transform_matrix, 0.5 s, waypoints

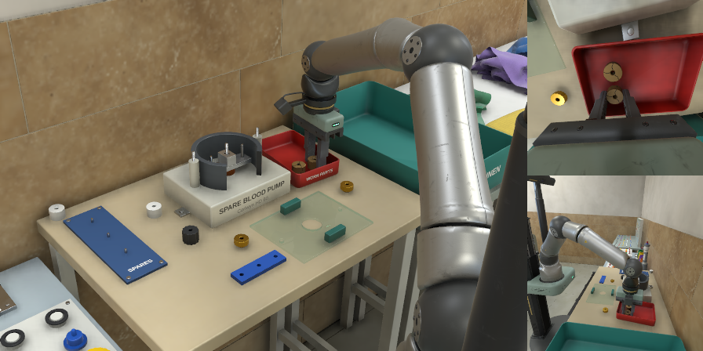R 592 -309 22, 0 0 -100, 99 -12 0, 28. Camera -239 576 710, 64 -57 -52, -66 -75 1
matrix: 0.116 0.993 -0.001 0.592 0.993 -0.116 -0.003 -0.309 -0.003 -0.001 -1.000 0.022; gripper: 0.028

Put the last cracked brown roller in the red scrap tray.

matrix: 0.116 0.993 -0.001 0.592 0.993 -0.116 -0.004 -0.310 -0.004 -0.001 -1.000 0.023; gripper: 0.038
